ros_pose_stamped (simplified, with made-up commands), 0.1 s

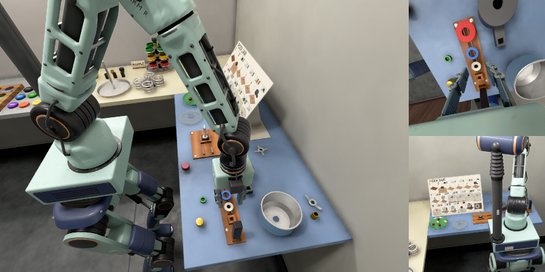R 410 -135 862, 0 -1 -100, 100 0 0, 51. Base. Camera 320 -415 1435, 6 71 -70, 99 -14 -5
pose: {position: {x: 0.4104, y: -0.1350, z: 0.8620}, orientation: {x: 0.706, y: 0.709, z: -0.001, w: 0.003}}
gripper: {position: 0.0510}
base: {forward: 0.0000, left: 0.0000, turn_left: 0.000}

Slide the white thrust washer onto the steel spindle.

pose: {position: {x: 0.4090, y: -0.1351, z: 0.8503}, orientation: {x: 0.706, y: 0.708, z: -0.001, w: 0.003}}
base: {forward: -0.0001, left: 0.0000, turn_left: 0.000}
